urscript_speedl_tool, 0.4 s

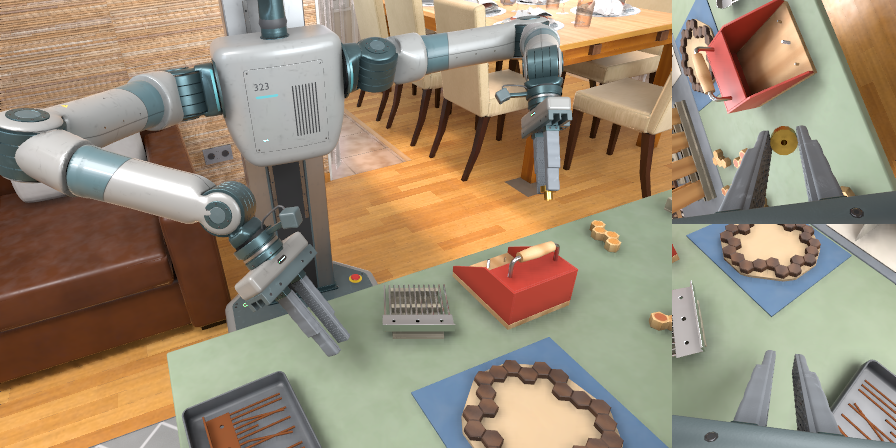R -40 561 534, 56 77 -31, -48 0 -88, 20. L 395 510 877, -6 77 -64, -8 64 77, 29. Camera 653, -4 55 84, 100 7 0

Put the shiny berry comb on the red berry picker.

speedl(in_tool([0.075, -0.188, 0.062, 0.42, 0.01, -0.50]), a=5) # right
rq_move(205) # right
speedl(in_tool([0.000, 0.000, 0.000, 0.00, 0.00, 0.00]), a=5) # left
rq_move(209) # left
